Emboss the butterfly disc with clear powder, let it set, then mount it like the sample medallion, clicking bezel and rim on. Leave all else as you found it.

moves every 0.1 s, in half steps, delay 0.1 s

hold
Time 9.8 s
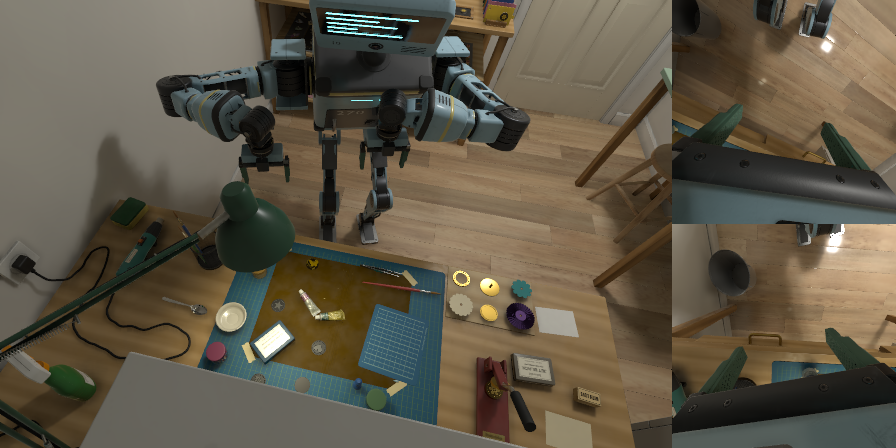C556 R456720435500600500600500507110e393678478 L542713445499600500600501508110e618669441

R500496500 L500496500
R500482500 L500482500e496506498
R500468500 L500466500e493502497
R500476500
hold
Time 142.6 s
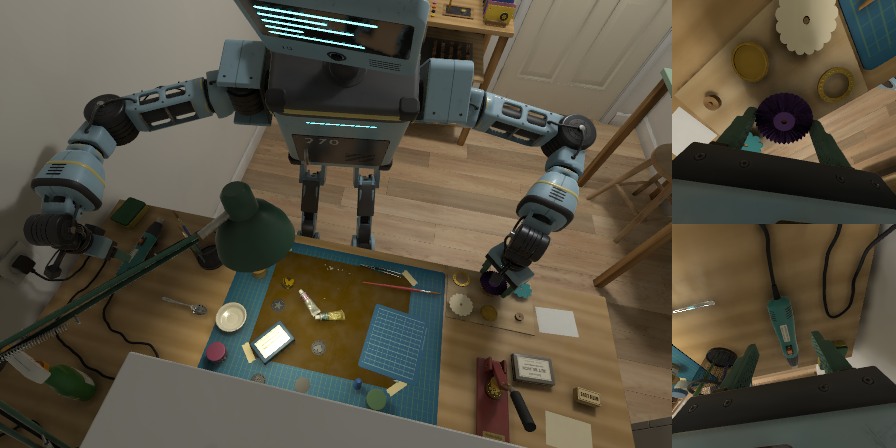C556 R361723371507597525404500526074e368663433 L620743363500600500451500587075e654666429

hold
L500502500
L501504497
L499508498
L500514500
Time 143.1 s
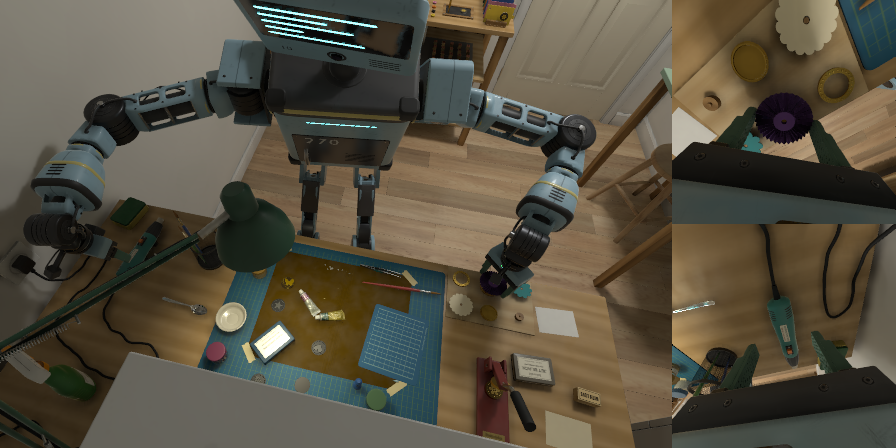C556 R361723371507597525404500527074e368663433 L620743362500600500451500587075e654667428

L500518500
L500522500
R501500497 L500530500
Re500492500 L502518499
L500508500
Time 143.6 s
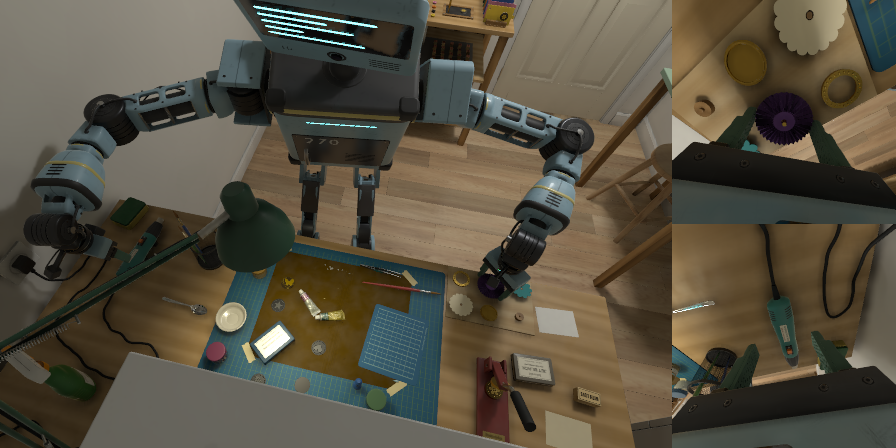C556 R361723370507597525404500527074e368662433 L620749362500600500451500587075e654669427

hold
L500502500
hold
hold
L500502500500500500508
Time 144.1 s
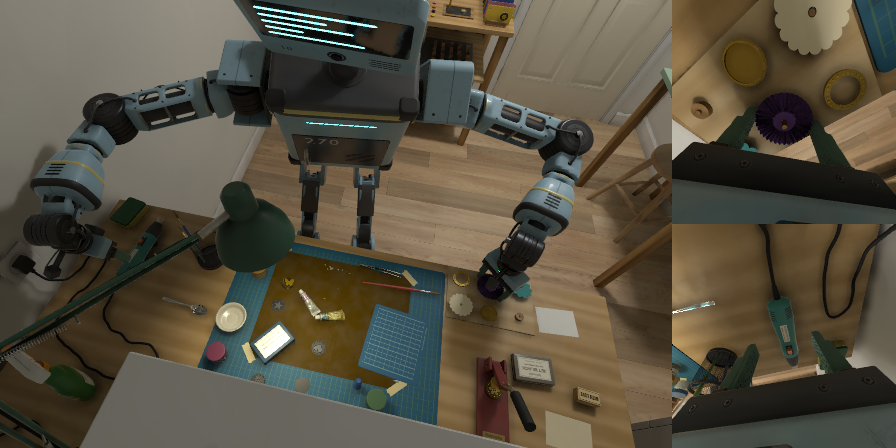C556 R361723371507597525404500527074e368662433 L620749362500600500451500587075e654669428

hold
L500500500
hold
L500498500
L500494500
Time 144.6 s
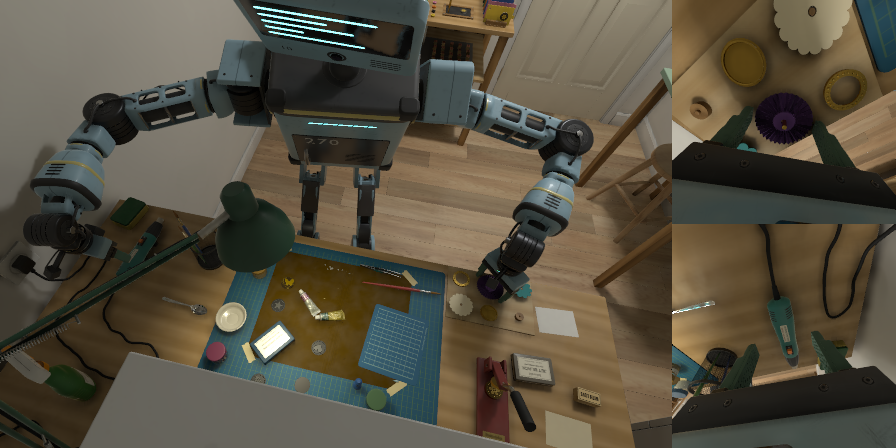C556 R361723371507597525404500527074e368662433 L620749362500600500451500587083e654669428

L500486500
L499470498
L495456496500500500497
L483454489
L465460480
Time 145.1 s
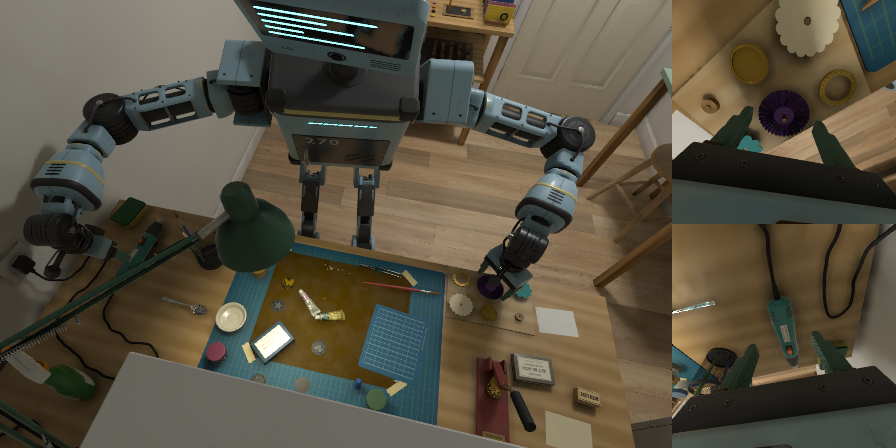C556 R361723371507597525404500527074e368662433 L619742362500600499451501587080e654667428

L445474467e482524454
L429488458
L426496455
L431498459
L447496470
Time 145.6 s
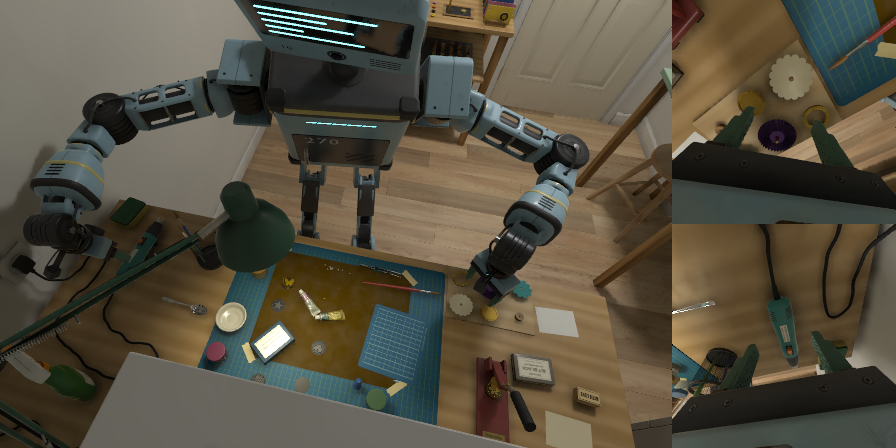C556 R361723370507597525404500527074e368662433 L602737352500600500451500587080e647676413

L468498480
L485500491
hold
hold
hold
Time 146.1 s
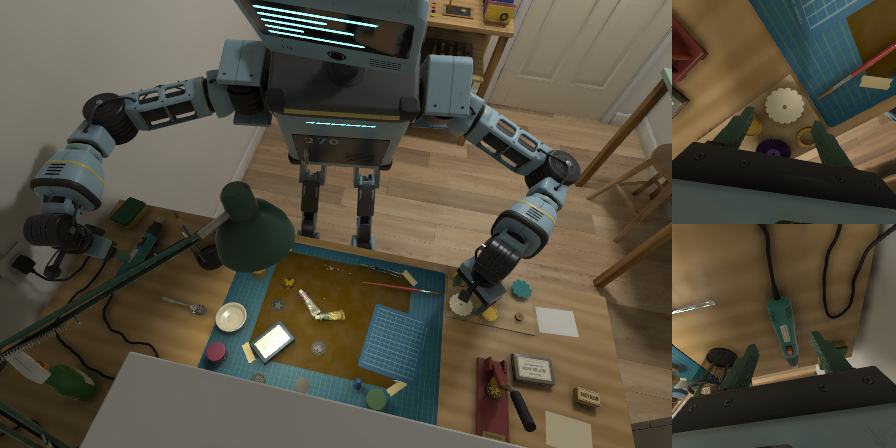C556 R361723370507597525404500526074e368662433 L596736348500600500451500587080e644678409

hold
L499510498
L497520499
L497530499
L497536499
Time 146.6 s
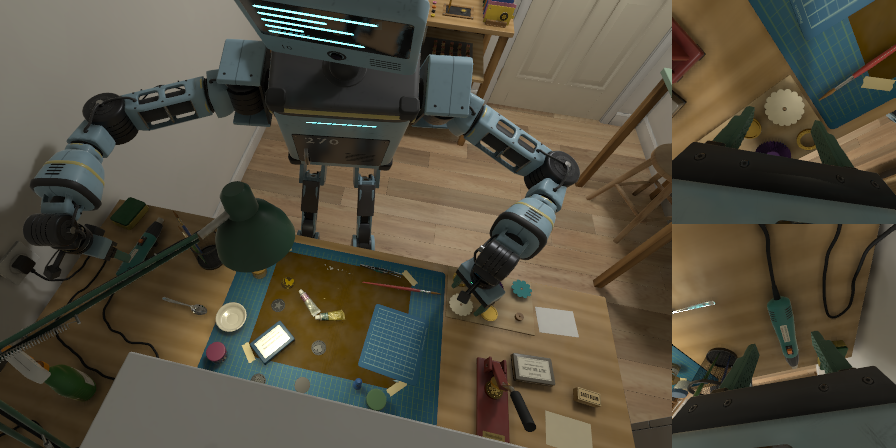C556 R361723371507597525404500527074e368662433 L595739348500600500451500587080e643680409

L498536501
L500530500
L500520500
L500512500
hold
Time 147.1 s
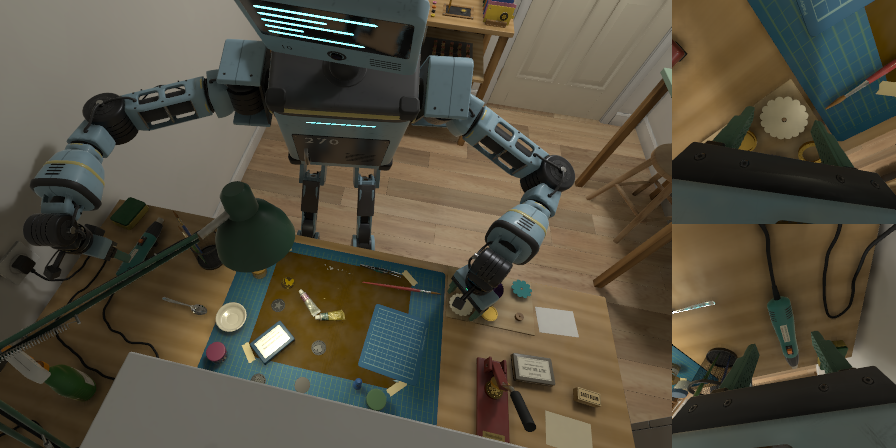C556 R361723370507597525404500527074e368662433 L595747348500600500451500587080e642683409

hold
L500500500502500499497
hold
L499500498500500500500
L500500500498500501497
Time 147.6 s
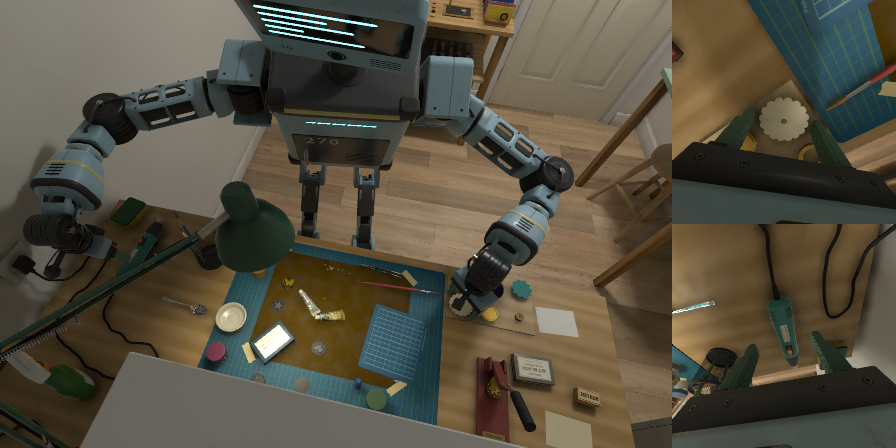C556 R361723370507597525404500527074e368662433 L595748348500600500451500587077e642683408

hold
L500500500500500500497
hold
L500500500500500500497
hold
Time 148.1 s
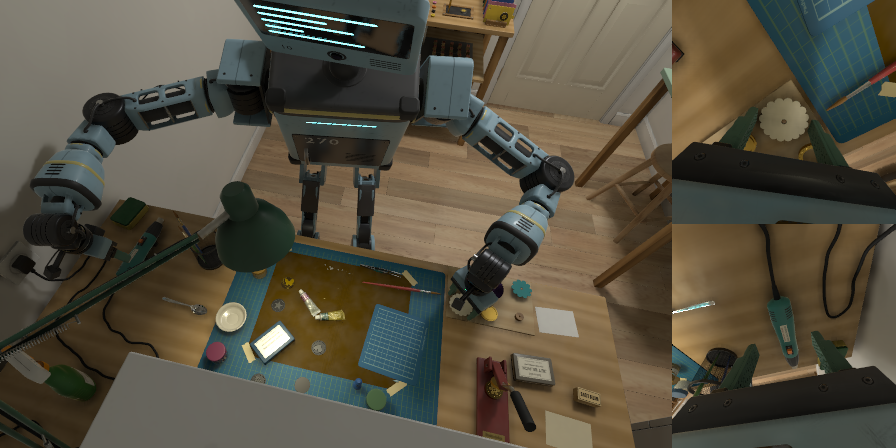C556 R361723370507597525404500527074e368662433 L595748348500600500451500587068e642683409

L500500500500500500497
hold
L500500500500500500497
hold
L500500500500500500497
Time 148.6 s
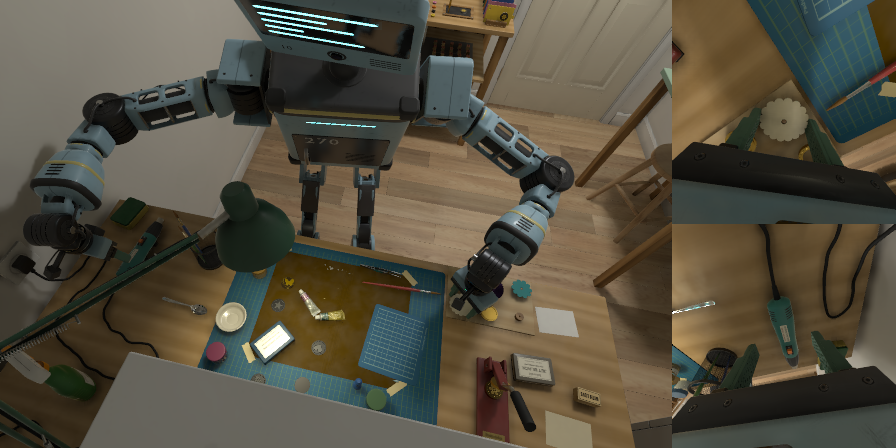C556 R361723370507597525404500527074e368662433 L595748348500600500451500587062e642683409

hold
hold
hold
hold
L500494500
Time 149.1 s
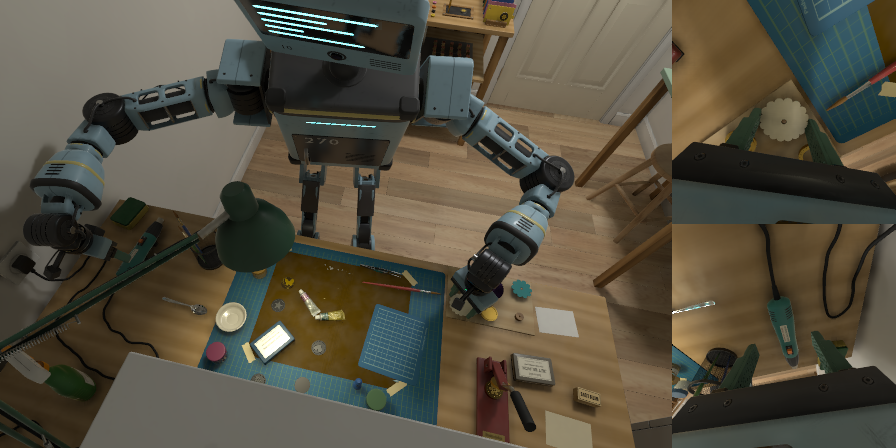C556 R361723371507597525404500527074e368662433 L595748348500600500451500587062e642683409

L500488500
L504478502
L509470506
L527470516
L546478527
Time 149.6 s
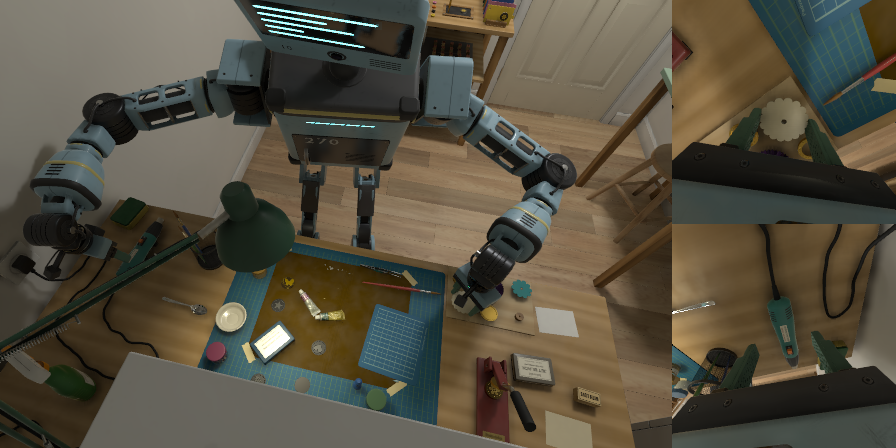C556 R361723370507597525404500527074e368662433 L597742349500600500451500587062e645679411

L562490536
L571498542
L574500545
L574500545
L572500541
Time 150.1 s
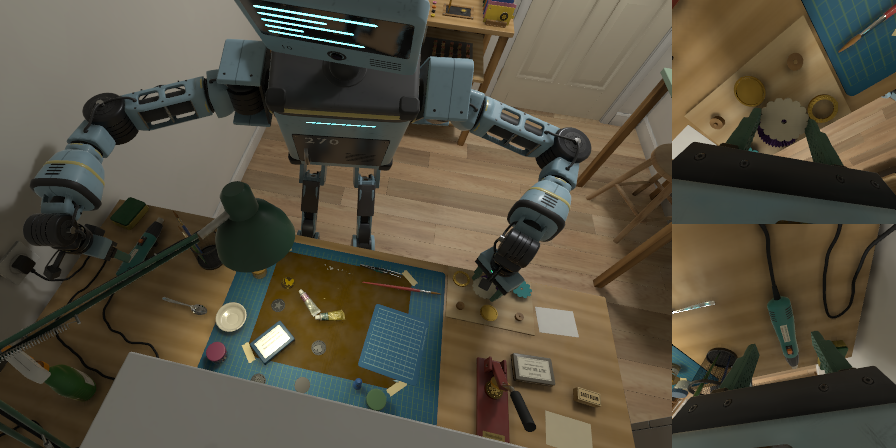C556 R361723371507597525404500527074e368662433 L615740360500600500451500587062e654667427

L566500538
L550500529
L531500518502500499500
L514500507
hold
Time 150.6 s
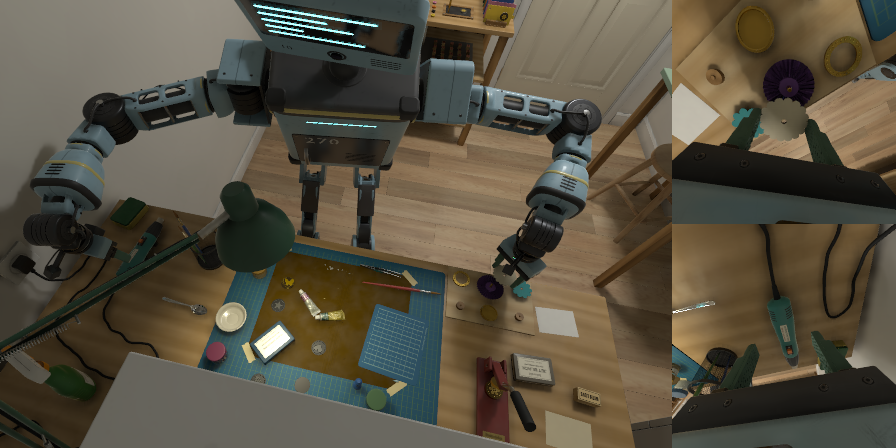C556 R361723371507597525404500527074e368662433 L629740368500600500451500587062e656659435

hold
hold
hold
hold
hold
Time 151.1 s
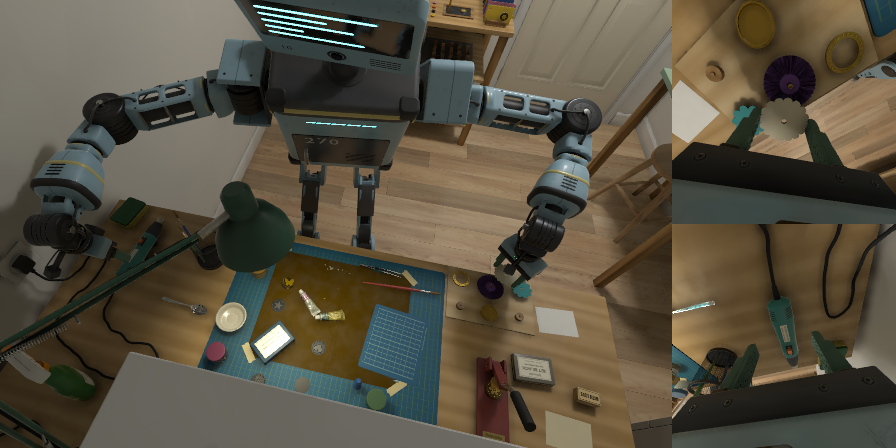C556 R361723371507597525404500527074e368662433 L629740368500600500451500587062e656659435

L495500496
L486502493
L474504486
L466506481
L468508480
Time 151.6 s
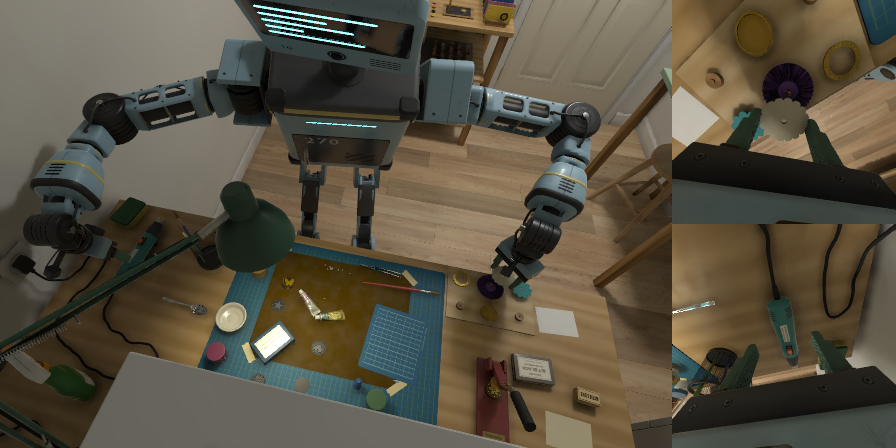C556 R361723371507597525404500527074e368662433 L624741365500600500451500587062e655663432

L475510483
L483510489
L492506495
hold
hold
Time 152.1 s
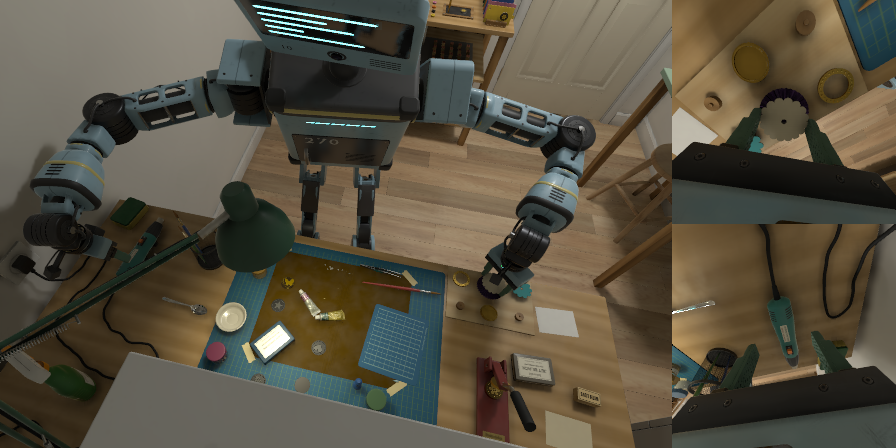C556 R361723370507597525404500527074e368662433 L620743362500600500451500587062e654667428

hold
L501502502
hold
L500506500
L500510500
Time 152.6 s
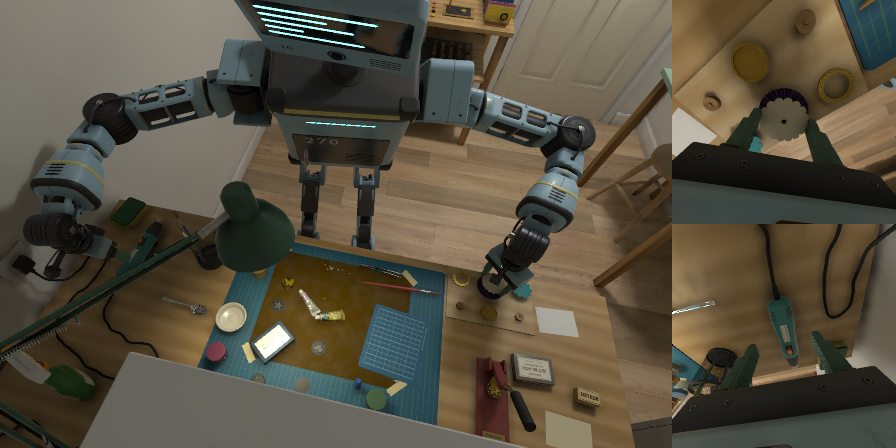C556 R361723371507597525404500527074e368662433 L620743362500600500451500587062e654667428

L500516500
L500520500
L500518500
L500512500
hold
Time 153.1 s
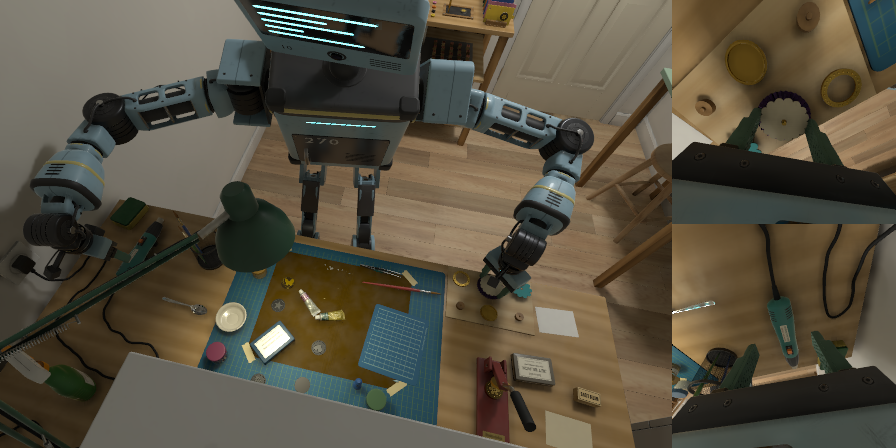C556 R361723370507597525404500527074e368662433 L620747362500600500451500587062e654669428

hold
hold
hold
L500502500500500500511
hold
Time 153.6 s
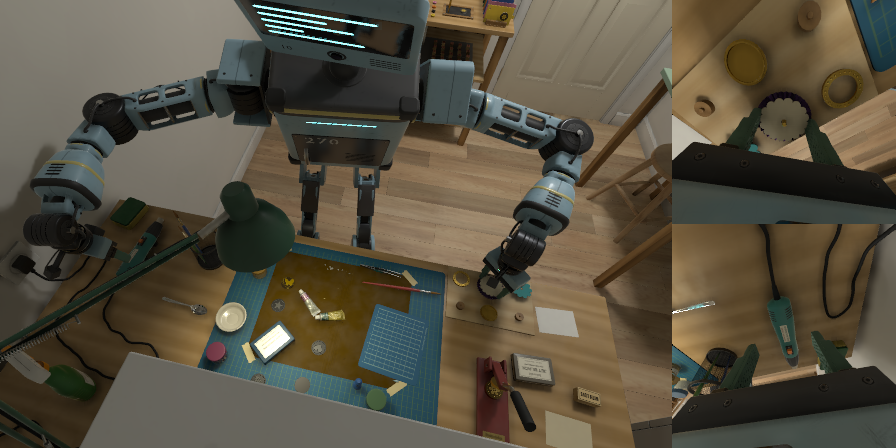C556 R361723371507597525404500527074e368662433 L620748362500600500451500587063e654669428

hold
hold
L500498500
L500492500
L503476501
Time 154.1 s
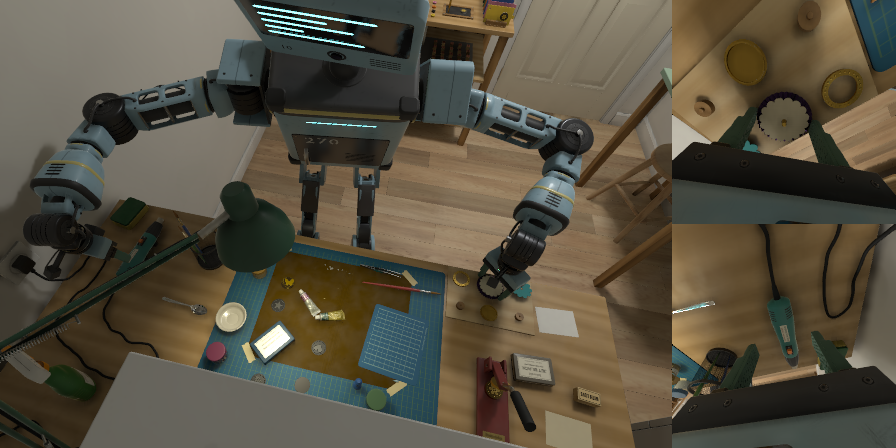C556 R361723371507597525404500527074e368662433 L620747362500600500451500587073e654668428

L506460501
L521454499500500500497
L543460493
L567474492
L581486492
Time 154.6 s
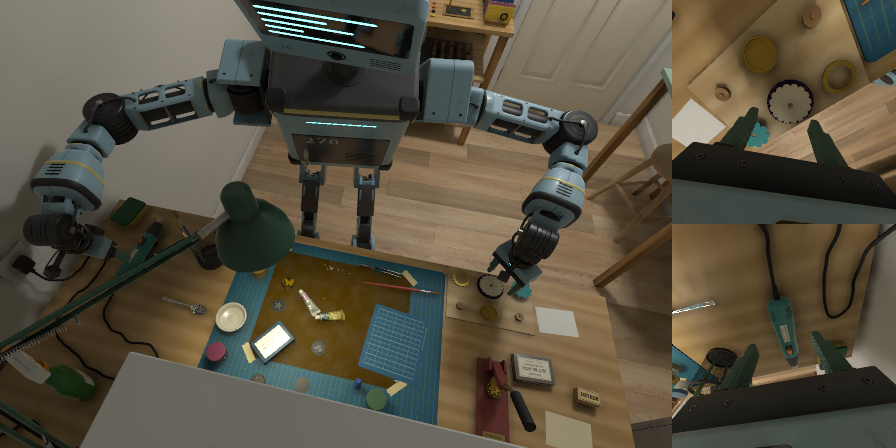C556 R361723371507597525404500527074e368662433 L627737362500600500451500587070e655662432

L574496492
L553498494
L531498496
L512500500
hold
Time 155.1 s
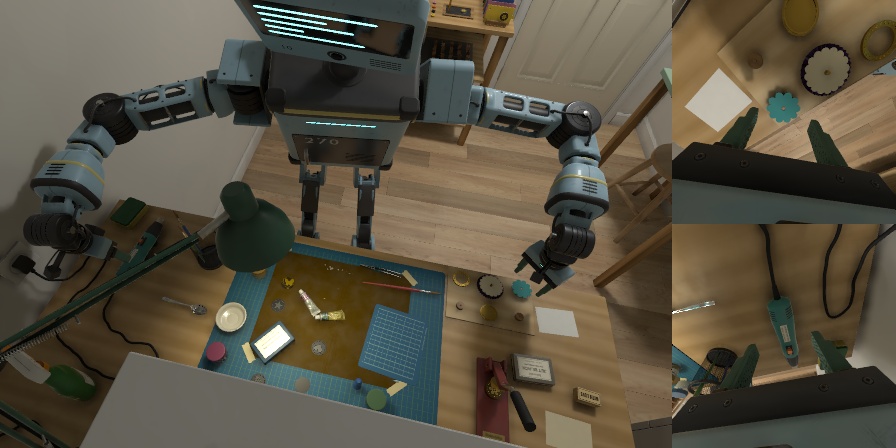C556 R361723370507597525404500527074e368662433 L641736360500600500451500587070e656660433

hold
L500500500
hold
hold
L500510500
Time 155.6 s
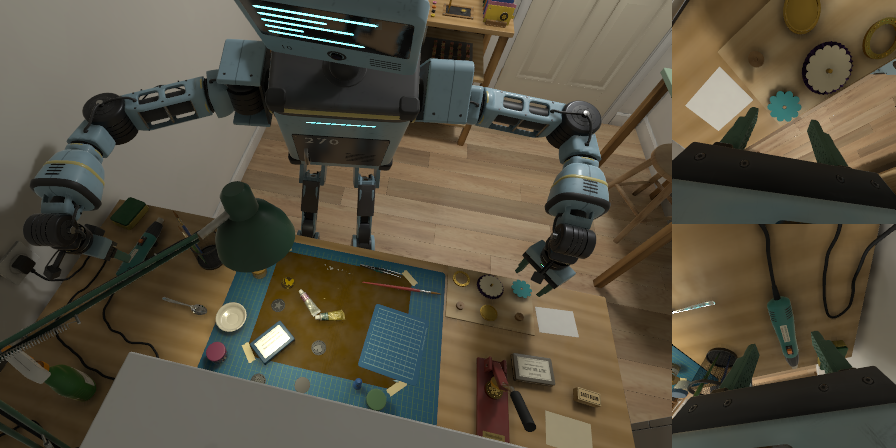C556 R361723371507597525404500527074e368662433 L642736360500600500451500587070e656660434

L500520500
L497532499
L500538500
L500536500
L500530500
